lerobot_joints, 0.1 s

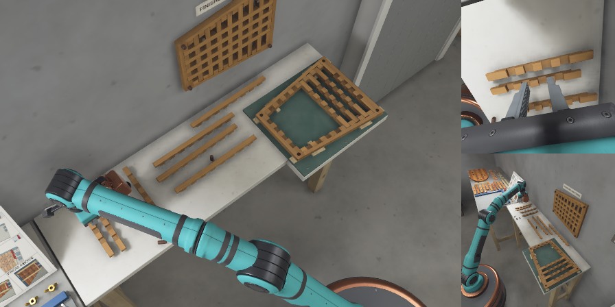R joints -26 38 47 0 95 123, 917 408 86, 1 0 -100, 99 -12 1, 31. Camera 268 433 1419, 33 -32 -89, -70 -71 -1
{"j1.pos": -25.6, "j2.pos": 37.9, "j3.pos": 46.8, "j4.pos": -0.4, "j5.pos": 94.7, "j6.pos": 122.6, "grip.pos": 28}

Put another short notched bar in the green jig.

{"j1.pos": -26.2, "j2.pos": 38.9, "j3.pos": 46.5, "j4.pos": -0.1, "j5.pos": 93.8, "j6.pos": 123.2, "grip.pos": 28}
